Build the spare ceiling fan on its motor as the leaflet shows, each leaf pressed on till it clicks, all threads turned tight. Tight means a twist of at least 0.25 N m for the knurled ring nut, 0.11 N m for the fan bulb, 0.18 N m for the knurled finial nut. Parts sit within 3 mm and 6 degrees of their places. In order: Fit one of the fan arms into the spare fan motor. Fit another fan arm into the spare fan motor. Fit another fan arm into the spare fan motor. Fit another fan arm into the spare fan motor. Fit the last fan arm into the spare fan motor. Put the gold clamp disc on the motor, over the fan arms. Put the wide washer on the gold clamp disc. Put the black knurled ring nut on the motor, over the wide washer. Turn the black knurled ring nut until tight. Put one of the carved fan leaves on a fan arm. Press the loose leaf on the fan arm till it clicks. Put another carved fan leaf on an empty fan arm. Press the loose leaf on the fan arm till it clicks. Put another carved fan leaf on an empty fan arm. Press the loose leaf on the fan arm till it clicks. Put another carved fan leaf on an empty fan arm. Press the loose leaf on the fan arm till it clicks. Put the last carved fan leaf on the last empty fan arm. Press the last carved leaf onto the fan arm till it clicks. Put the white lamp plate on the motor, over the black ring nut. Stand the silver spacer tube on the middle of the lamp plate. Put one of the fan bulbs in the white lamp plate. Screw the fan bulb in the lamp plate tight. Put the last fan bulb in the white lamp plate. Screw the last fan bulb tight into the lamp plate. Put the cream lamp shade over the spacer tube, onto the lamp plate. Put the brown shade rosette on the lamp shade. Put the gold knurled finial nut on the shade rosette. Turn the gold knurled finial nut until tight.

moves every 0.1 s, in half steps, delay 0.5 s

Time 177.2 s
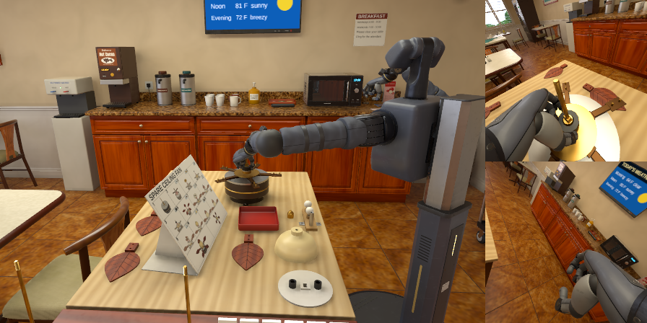C518 R671561697491598515449483584016t518525607i517569608m507544574r490540566l478539560e748566647 L503626622524589538585499448025t516481625i514427625m507456567r490460559l479460553e520568511

L495500504498554499500e501536541
L494500506499556497500
L494502506499566497500
L496500507500574500500
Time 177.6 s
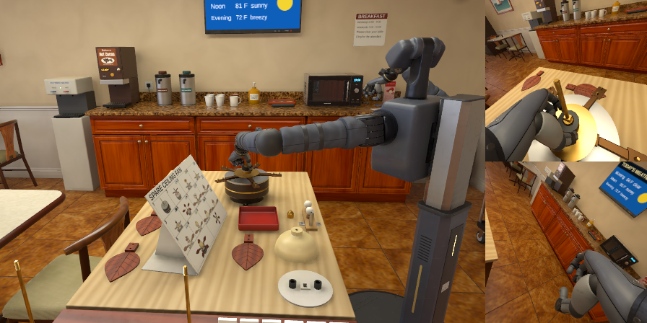C518 R671561697491598515449483584016t518525607i517569608m507544574r490540566l478539560e748566647 L503626622536589527560500420025t516482625i514427625m507456564r490459557l478459551e520567512

L499500506501570498500
L500500504499546497500
L498500504498526499500
L499500502498518499500t498478495i503520495r500499500
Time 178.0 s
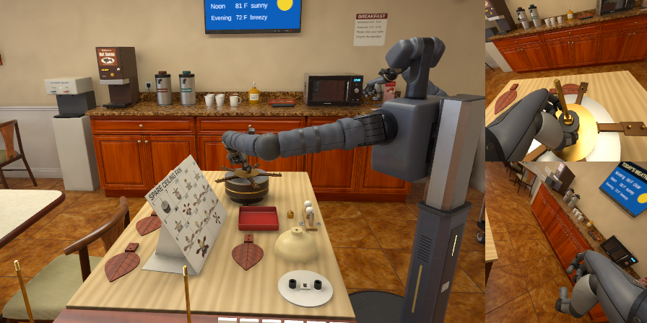C518 R671561697491598515449482584016t518525607i517569608m507544574r490540566l478539560e748566647 L503626622544589509522500402026t516482625i514428625m507455563r490458556l478458551e520574521

L497500501498516499500
L497500501498516499500
L499500502498516499500
L499500502498514499500
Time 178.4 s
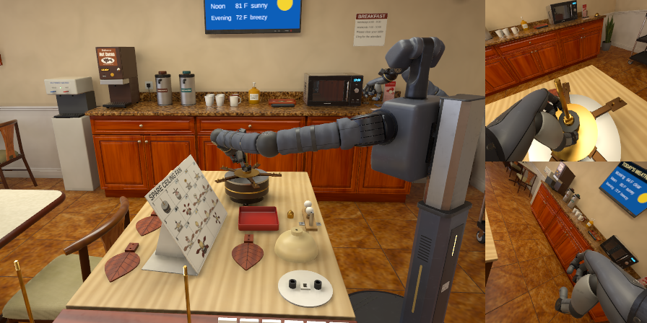C518 R671561697491598515449483584016t518525607i517569608m507544574r490540566l478539560e748566647 L503626622544589491480500402026t517482625i515428625m507455563r490458556l478458551e522577541

L499500502498512499500
hold
hold
hold
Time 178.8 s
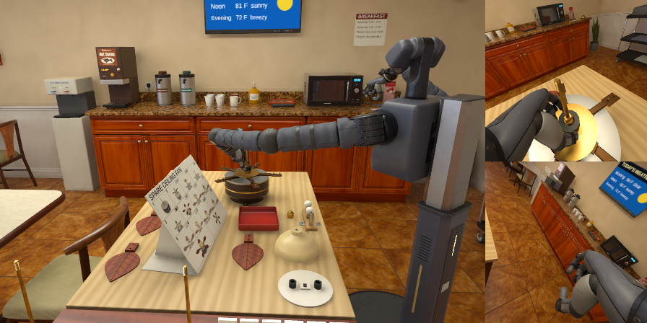C518 R671561697491598515449483584016t518525607i517569608m507544574r490540566l478539560e748566647 L503626622543589486468500405026t516482624i515428625m507455563r490457556l478458551e524576549

L498498499t498484497i502515497
L497498501500496500500t499494499i500505499
L496498498500480500500t500501500i500499500
L497496496500464500500t500502500i500498500
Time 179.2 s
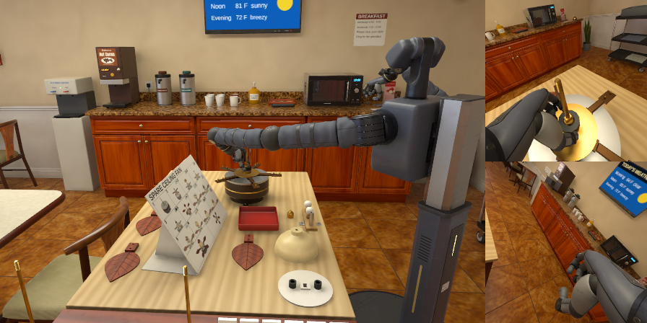C518 R671561697491598515449483584016t518525607i517569608m507544574r490540566l478539560e748566647 L503626623542589483462500408026t516482624i515428625m507455563r490457556l478458551e527576557

L498496495498450499500t500503500i500497500
L499498493499434497500t500504500i500496500
L501498494501424498500i500494500m500501505r500502503l500501503
L504496493503426499500t499501500m500501506r500503504e490474395
L506496494501434498500i499498500m500500506r500502506l501502506e496468423
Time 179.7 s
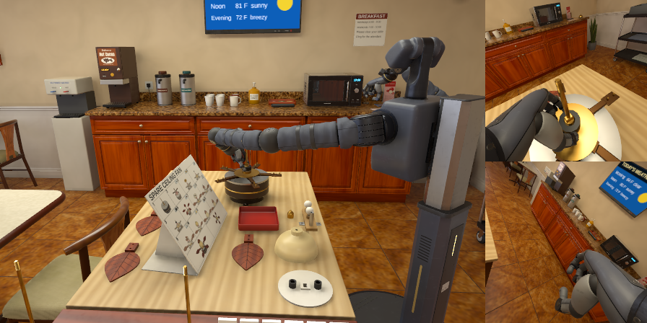C518 R671561697491598515449483584016t518525607i517569608m507544574r490540566l478539560e748566647 L503626622543589487471500404028t516483625i515426626m507455563r490457556l478458551e525576551

L503498495501440498500m500500506l501501503e501472439
L502502496500442500500m500500505
L504500497500444500500r500500502l500500502
L504498497503446499500r500500502
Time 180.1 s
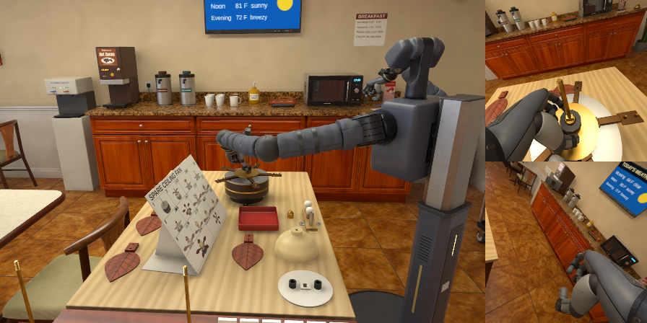C518 R670561697491598515449483584016t518525607i517569608m507544574r490540566l478539560e748566647 L502626622544589508519499402034t516487625i515420626m507456566r490459558l478459552e520577527

L505500496503446499500m500500501r500500502e501488485
L504500497500446500500r500500502l501500502
L504500497498438499500
L504500497500428500500
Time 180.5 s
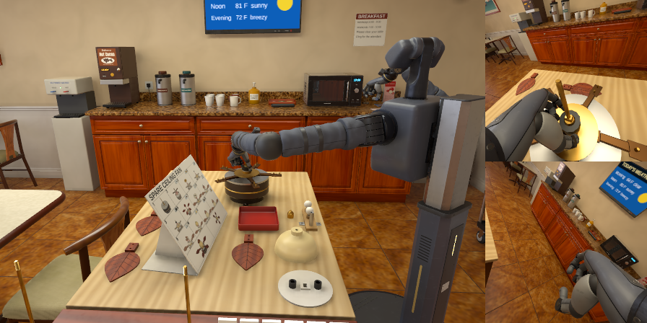C518 R670561697491598515449483584016t518525607i517569608m507544574r490540566l478539560e748566647 L503626622536589526560499420034t515487625i514419626m507456573r490460563l478461556e520571513

L504498500502420501500
L506498501500408500500e495516577
L508500502500398500500
L507500504499392502500
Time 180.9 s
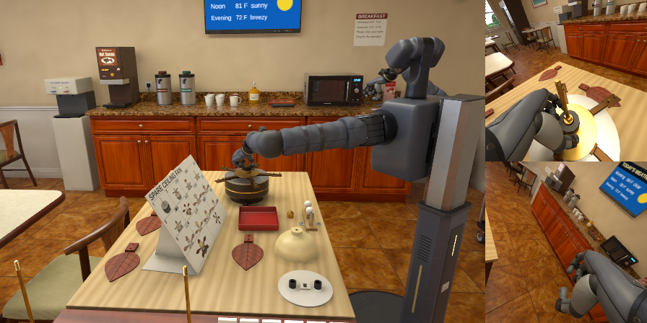C518 R670561697491598515449483584016t518525607i517569608m507544574r490540566l478539560e748566647 L503626621523589539586499450034t515487625i514420626m507456574r490460566l479461559e520568510

L509502505497392501500e522528634
L510502503498410499500e526520613
L508500502498432499500e526516584
L504502500496462498500
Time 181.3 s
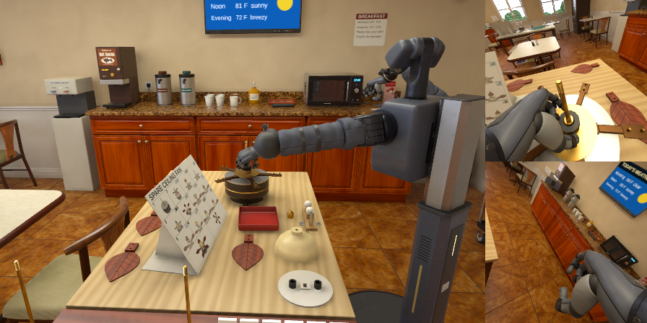C518 R670561697491598515449483584016t518525607i517569608m507544574r490540566l478539560e748566647 L504626621496589546599499510034t515487625i514420626m507456574r490460566l479461559e520572520

hold
hold
L500500500500500500500
L500500500
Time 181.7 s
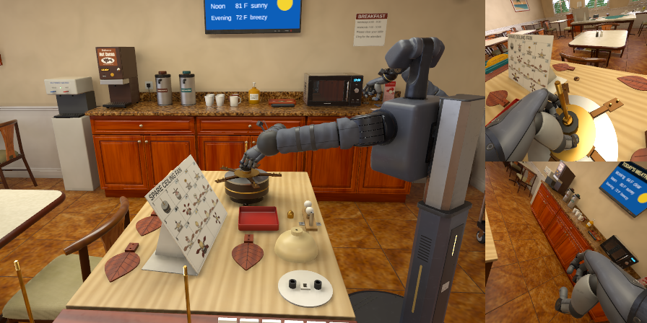C518 R670561697491598515449483584016t518525607i517569608m507544574r490540566l478539560e748566647 L504626621467588533569499572034t515487625i514420626m507456574r490460566l479461559e523577544

Lt500496500i501505500
Lt500495500
L500502500t500495500i500505500
Lt500496500i500505500
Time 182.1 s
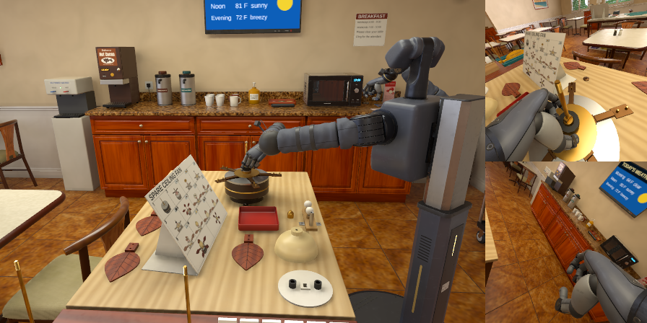C518 R670561697491598515449483584016t518525607i517569608m507544574r490540566l478539560e748566647 L504626621464589528561500579034t515487625i514420626m507456574r490460566l479461559e525578550

L498502499500504500500t500501500i500505500
L497502496500524500500t500496499
L496502495500550500500t500488498i501511498m500500497r500500498l500500498
L493502496500578500500t501481496i502518495r500500497
L491502495500598500500t501480496i503519495m500500497r500500497l501500497e475472380
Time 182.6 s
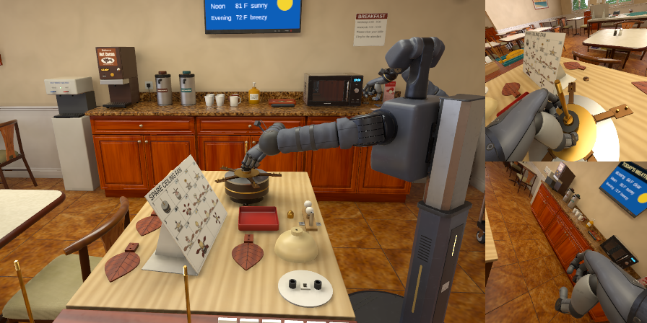C518 R670561697491598515449483584016t518525607i517569608m507544574r490540566l478539560e748566647 L504626621464589528561500579028t515483625i515424626m507456574r490460566l479461559e525578551

L490500497500608500500t501478496i503520495m500500497r500500497e484466373
L489500499501608498500m500500497r500500497l501499498e494468384
L491500500501596498500t500478495m500500497r500500497l500500498
L493502501500584500500t499479495m500500497r500500497l500500498
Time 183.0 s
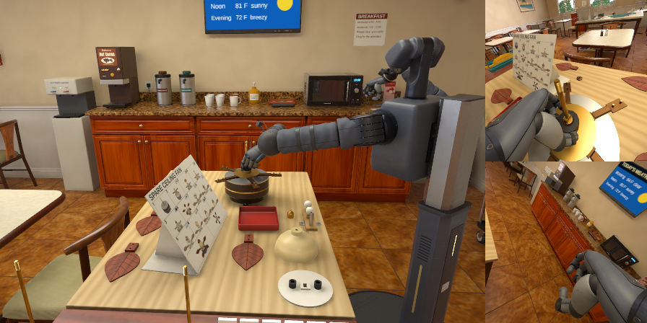C518 R670561697491598515449483584016t518525607i517569608m507544574r490540566l478539560e748566647 L504626621470589534574500567026t516482624i515427626m507456573r490460566l479461559e523577544

L494502503500576500500e503480465
L495500502501564498500m500500497r500499497l500499498
L495500502503554499500
L494502503502550501500
